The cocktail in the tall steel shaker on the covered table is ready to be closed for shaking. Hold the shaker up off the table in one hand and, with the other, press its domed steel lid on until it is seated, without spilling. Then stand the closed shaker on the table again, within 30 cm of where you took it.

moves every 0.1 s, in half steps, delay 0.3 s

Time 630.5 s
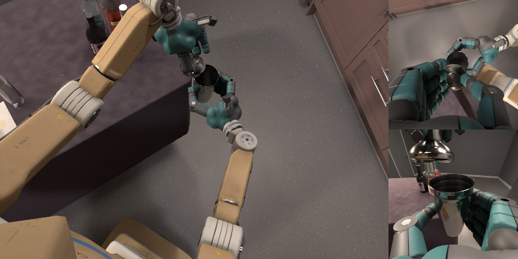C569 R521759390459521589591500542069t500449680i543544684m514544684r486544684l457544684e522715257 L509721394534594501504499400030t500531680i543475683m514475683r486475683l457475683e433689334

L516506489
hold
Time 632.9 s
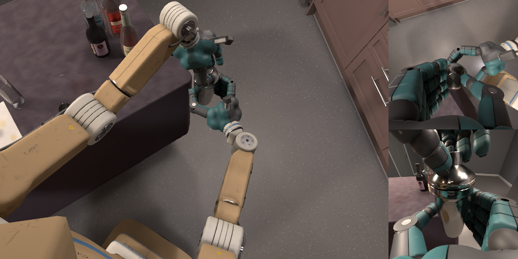C569 R521761389459522588591502542069t500450680i543545684m514545684r486544684l457544684e522714257 L518732391533594507502506400030t500531680i543476683m514476683r486476683l457476683e441693328

L498498493498500503500
L498496493499500504500
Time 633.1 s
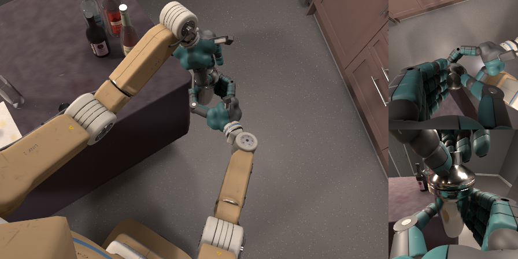C569 R521761389459522588591502542069t500450680i543545684m514545684r486544684l457544684e522714257 L518732391534594506502506400030t500531680i543476683m514476683r486476683l457476683e441693328

L498496493499500504500
L498496493498500506500
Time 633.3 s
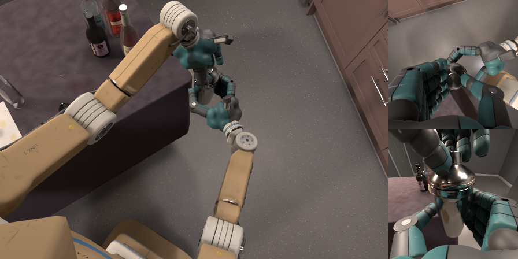C569 R521761390459522588591501542069t500449680i543544684m514545684r486544684l457544684e522714257 L518731391533594506501506400030t500531680i543476683m514476683r486476683l457476683e441693328

L498498493498500506500
L498498493
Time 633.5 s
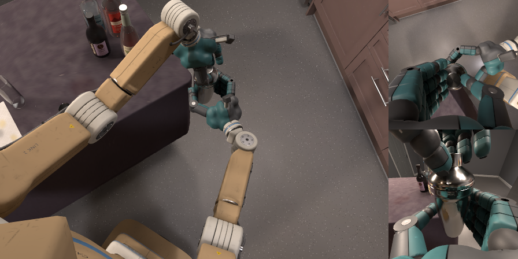C569 R521760390459521589591501542069t500449680i543544684m514545684r486544684l457544684e522715257 L518731391531595506501506400030t500531680i543476683m514476683r486476683l457476683e442692328

hold
R496488489
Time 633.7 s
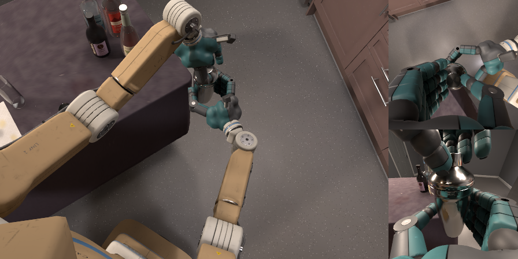C569 R521759390459521589591500542069t500449680i543544684m514545684r486544684l457544684e522715257 L518730391529595506501506400030t500531680i543476683m514476683r486476683l457476683e443690328

hold
hold
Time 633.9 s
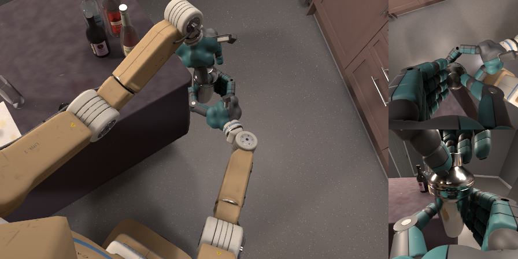C569 R521759390459521589591500542069t500449680i543544684m514545684r486544684l457544684e522715257 L518730391528596506501506400030t500531680i543476683m514476683r486476683l457476683e443689328

L498504493
L498508493
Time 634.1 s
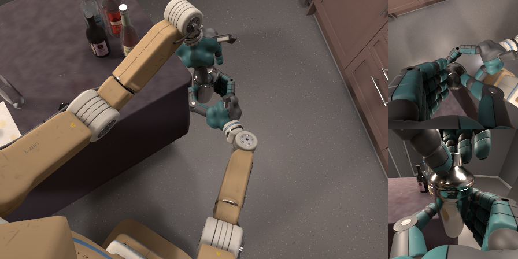C569 R521759390459521589591500542069t500449680i543544684m514545684r486544684l457544684e522715256 L518730391529596506501506400030t500531680i543476683m514476683r486476683l457476683e443689328

L498514493
L498518493
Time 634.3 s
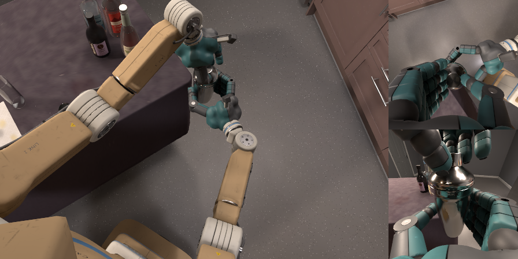C569 R521759390459521589591500542069t500449680i543544684m514545684r486544684l457544684e521715256 L518730391529596506501506400030t500531680i543476683m514476683r486476683l457476683e443690328

L496520495499500502500
L496520495
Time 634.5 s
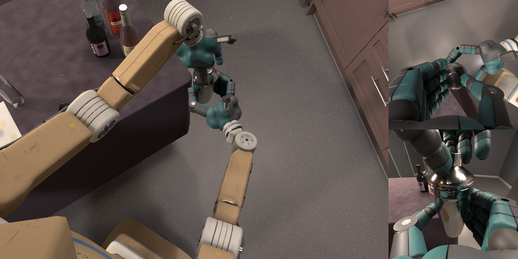C569 R521760390459521589591500542069t500449680i543544684m514545684r486544684l457544684e522715256 L518731391529596506501506400030t500531680i543476683m514476683r486476683l457476683e443690328

hold
hold
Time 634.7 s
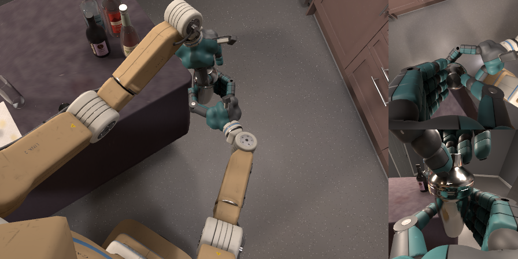C569 R521760390459521589591501542069t500449680i543545684m514545684r486544684l457544684e522715256 L518732391529596506501506400030t500531680i543476683m514476683r486476683l457476683e443690328

hold
L496510492t500493499m500503500r500503500
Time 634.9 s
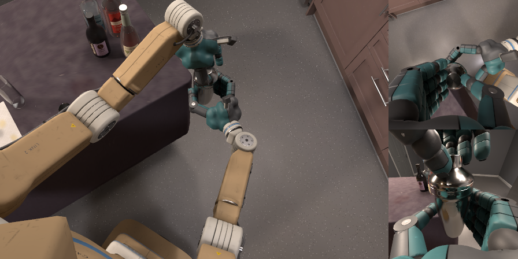C569 R521761390459522588591501542069t500450680i543545684m514545684r486544684l457544684e522715257 L518732391528596506501506400030t500531680i543476683m514476683r486476683l457476683e443690328

L496506492t500494499i500502500m500502500r500502500l500502500
L498502493t500495499
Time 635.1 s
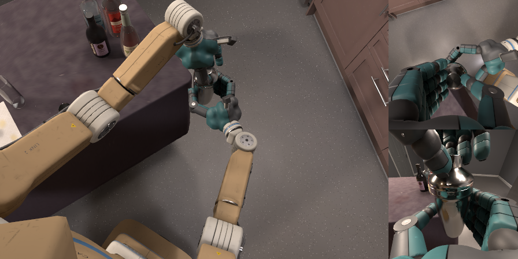C569 R521761390459522588591501542069t500450680i543545684m514545684r486544684l457544684e522715257 L518732391528596506501506400030t500531680i543476683m514476683r486476683l457476683e443690328

L498496493t500496499
L496492492i500502500m500502500r500502500l500502500
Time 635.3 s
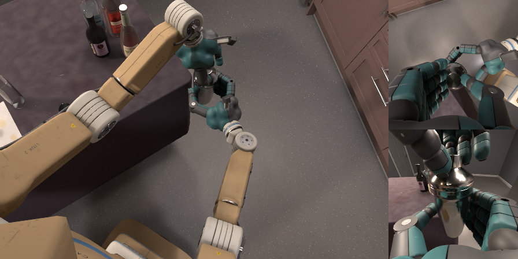C569 R521760390459522588591501542069t500449680i543544684m514545684r486544684l457544684e522715257 L518732391528596506501506400030t500531680i543476683m514476683r486476683l457476683e443690328

L499490492t500497500
L499490492
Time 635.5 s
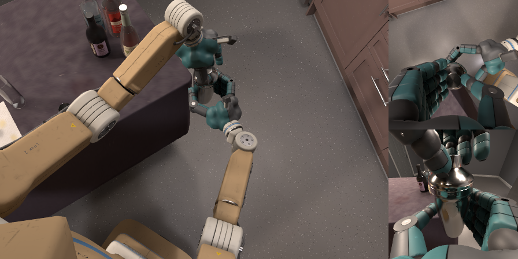C569 R521760390459521589591501542069t500449680i543544684m514545684r486544684l457544684e522715257 L518731391528596506501506400031t500532680i543475684m514475684r486475684l457475684e443690328

L499490492r500502499
L499490494t500497499i500501499m500501499r500501499l500501499
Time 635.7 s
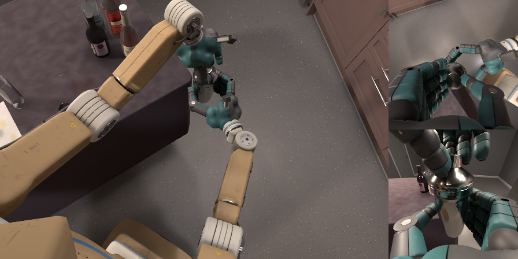C569 R520759390458521589591500542069t500449680i543544684m514545684r486544684l457544684e522715257 L518730391528596506501506400031t500532680i543475684m514475684r486475684l457475684e443690328

hold
hold
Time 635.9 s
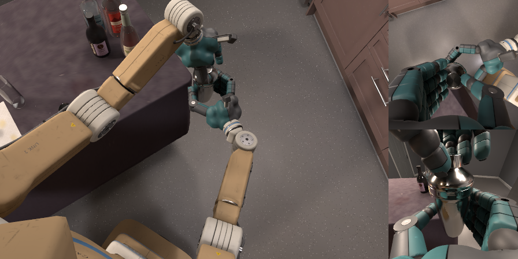C569 R520759390458520589591500542069t500449680i543544684m514544684r486544684l457544684e521715256 L518729391528596506501506400031t500532681i543475684m514475684r486475684l457475684e443689328

Lm500501500r500501500
Li500501500l500501500
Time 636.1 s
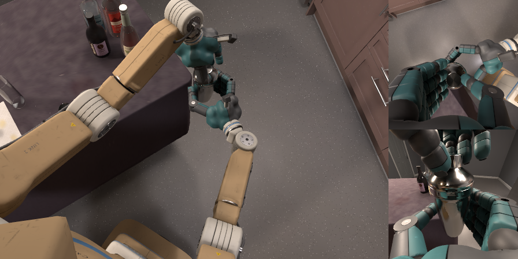C569 R520759390458520589591500542069t500449680i543544684m514545684r486544684l457544684e521715256 L518729391528596506501505400031t500532681i543475684m514475684r486475684l457475684e443689329

L498492496500500497500t500499500
Lt500501500i500499500m500499500r500499500l500499500
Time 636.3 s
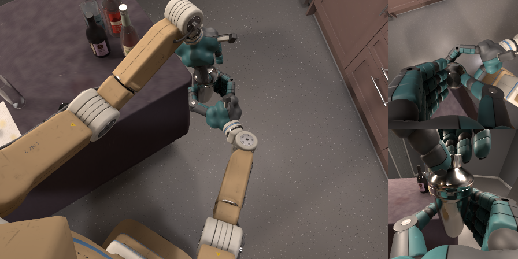C569 R521759390458520589591500542069t500449680i543544684m514545684r486544684l457544684e522715256 L518729391528596505501505400032t500532681i543475683m514475683r486475683l457475683e443689329

L496494495499500494500t500502500
L496494495499500494500t500502500i500497500m500497500r500497500l500497500
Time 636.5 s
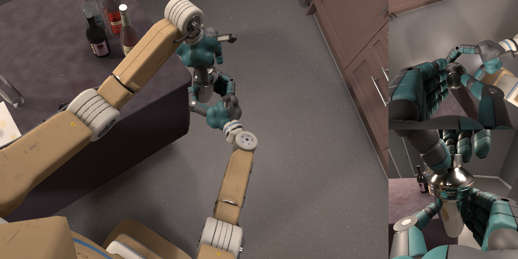C569 R521759390458520589591500542069t500449680i543544684m514545684r486544684l457544684e522715256 L518729391528596505501505400032t500532680i543475684m514475684r486475684l457475684e443689329

L496496495499500494500t500503500i500497500m500497500r500497500l500497500
L498498496499500494500t500506500i500492500m500492500r500492500l500492500
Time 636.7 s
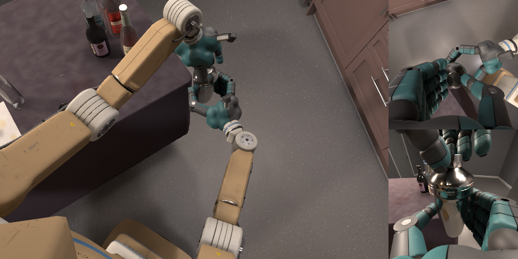C569 R521759390459521589591501542069t500449680i543544684m514545684r486544684l457544684e522715256 L518729391529595505501505400033t500533681i543474684m514474684r486474684l457474684e443689329

Lt500510500i500488500m500488500r500488500l500488500
L499496494498500496500t500515500i500484500m500484500r500484500l500484500
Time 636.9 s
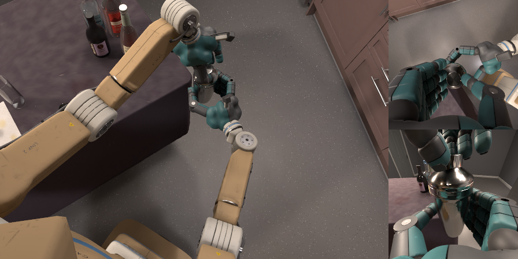C569 R521759390458521589591500542069t500449680i543544684m514545684r486544684l457544684e522715256 L518728391532595505501505400036t500534681i543473684m514473684r486473684l457473684e442690329

L498498493499500494500t500518500i500482500m500482500r500482500l500482500
L496500495499500494500t500520500i500481500m500481500r500481500l500481500
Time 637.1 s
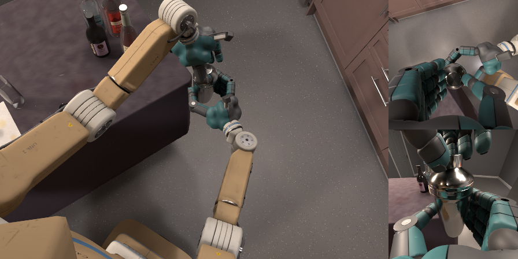C569 R521759390459521589591500542069t500449680i543544684m514545684r486544684l457544684e522715256 L518729391534594505501504400042t500537681i543469684m514469684r486469684l457469684e441691329

L496500495499500494500t500516500i500484500m500484500r500484500l500484500
L498498496499500494500
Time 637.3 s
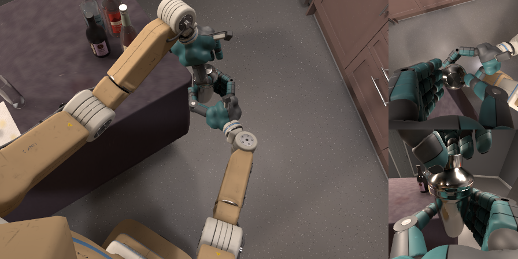C569 R521759390459521589591500542069t500449680i543544684m514545684r486544684l457544684e522715256 L518729391535594504502504400059t500544681i543460684m514460684r486460684l457460684e440691329

L499498494498500496500
L499498494498500496500
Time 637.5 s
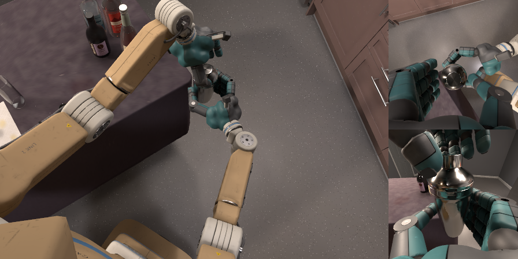C569 R521759390459521589591500542069t500449680i543544684m514545684r486544684l457544684e522715256 L517729391537593504502503400080t500554681i543448684m514448684r486448684l457448684e439693329

L498502496499500494500
L498506496499500494500
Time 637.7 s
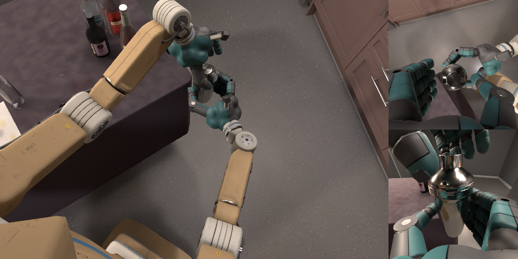C569 R520759390459521589591500542069t500449680i543544684m514545684r486544684l457544684e522715256 L517729391539592504502503400092t500560681i543442684m514442684r486442684l457442684e438694329

L498510496499500494500
L498510496
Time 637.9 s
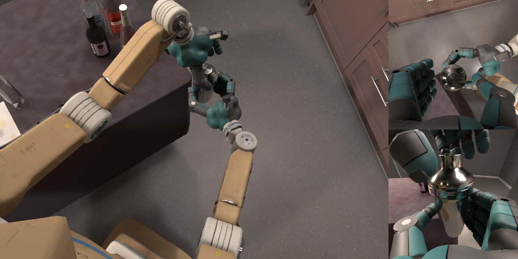C569 R521759390459521589591500542069t500449680i543544684m514545684r486544684l457544684e522715256 L517729391540592503502502400094t500561681i543441684m514441684r486441684l457441684e438694329

L498510496499500494500
L499510494
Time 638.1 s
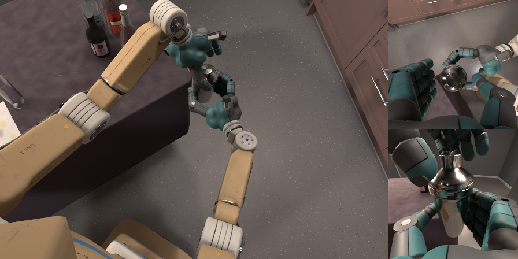C569 R521759390459521589591500542069t500449680i543544684m514545684r486544684l457544684e522715256 L517730391542591503502502400094t500561681i543441684m514441684r486441684l457441684e436695329

L498518493499500494500
L500524493499500494500
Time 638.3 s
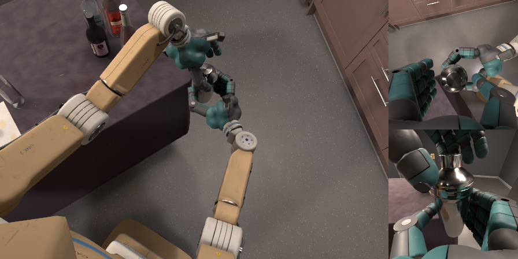C569 R520759390459521589591500542069t500449680i543544684m514545684r486544684l457544684e522715256 L517732391543590502502502400095t500562681i543441684m514441684r486441684l457441684e436696329

L498528496499500494500
L498528496499500494500
